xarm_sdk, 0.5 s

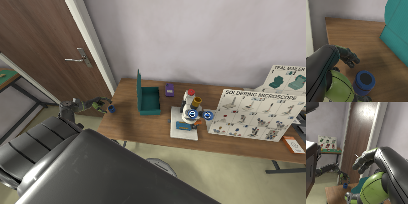R 253 -164 549, -35 61 -71, 29 79 54, 46, tips 15 16 124, 24 77 126, 7 77 125, -10 40 66, -21 39 59. L 309 504 58, 25 -73 -64, -95 -32 0, 70, tips 16 -4 125, 24 -90 126, 6 -88 126, -10 -40 66, -22 -39 59. Base. Head 26 53. Camera 87 33 663, 54 27 -80, 44 -90 0
right.set_servo_cartesian([253.0, -163.8, 548.5, 142.8, -27.3, 178.8])
right.set_gripper_position(406)
right.move_thumb(15.0, 16.2, 124.3)
right.move_index(23.7, 77.3, 125.5)
right.move_middle(6.5, 76.9, 125.2)
right.move_ring(-10.0, 40.2, 66.1)
right.move_little(-21.2, 39.4, 59.3)
left.set_servo_cartesian([308.8, 504.2, 58.2, -179.7, -50.3, -71.7])
left.set_gripper_position(621)
left.move_thumb(15.5, -4.1, 124.6)
left.move_index(23.5, -90.2, 125.8)
left.move_middle(5.8, -88.3, 125.6)
left.move_ring(-10.3, -40.2, 65.5)
left.move_little(-21.8, -39.3, 59.1)
base.move(0.0, 0.0, 0.0)
head.move(26.4, 53.3)

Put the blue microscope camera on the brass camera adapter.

right.set_servo_cartesian([253.1, -164.0, 548.5, 142.7, -27.3, 178.8])
right.set_gripper_position(410)
right.move_thumb(14.9, 16.3, 124.3)
right.move_index(24.0, 78.0, 125.5)
right.move_middle(6.5, 77.7, 125.2)
right.move_ring(-10.1, 40.2, 65.9)
right.move_little(-20.9, 39.5, 59.4)
left.set_servo_cartesian([314.4, 487.3, 37.0, -179.6, -50.4, -71.6])
left.set_gripper_position(493)
left.move_thumb(14.8, -11.6, 124.6)
left.move_index(23.5, -84.4, 125.8)
left.move_middle(6.5, -78.7, 125.7)
left.move_ring(-10.3, -40.1, 65.8)
left.move_little(-21.1, -38.8, 58.9)
base.move(0.2, 0.0, 0.0)
head.move(26.3, 53.3)
